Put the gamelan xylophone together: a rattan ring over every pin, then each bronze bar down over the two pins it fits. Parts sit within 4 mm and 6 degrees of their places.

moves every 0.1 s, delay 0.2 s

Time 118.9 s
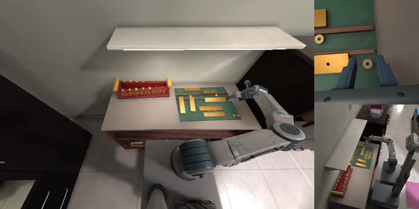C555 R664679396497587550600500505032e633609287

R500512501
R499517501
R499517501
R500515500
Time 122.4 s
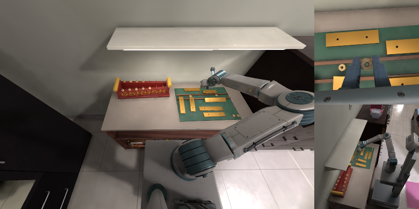C555 R593660409497586550600500505019e620575302

R445491511e478490528
R445492510e477492528
R445492510e475494529
R445493510e474495529
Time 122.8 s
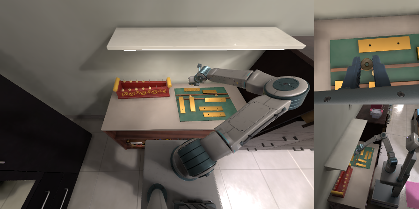C555 R570656413497586550600500505019e611570314

R445494511e472497530
R445496511e470500530
R445497511e469502530
R445498510e467503529
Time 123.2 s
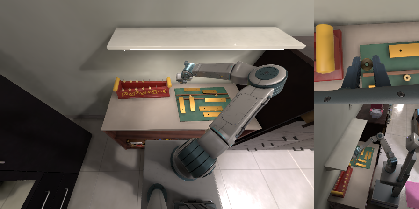C555 R546654417497586550600500505019e600568326

R445499510e465505529
R445500510e464507528
R445500511e462508526
R445500511e460508524
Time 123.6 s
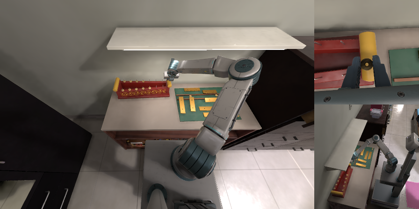C555 R523653421497587550600500505019e586569338

R444500510e459510522
R446502510
R450507509
R464512507
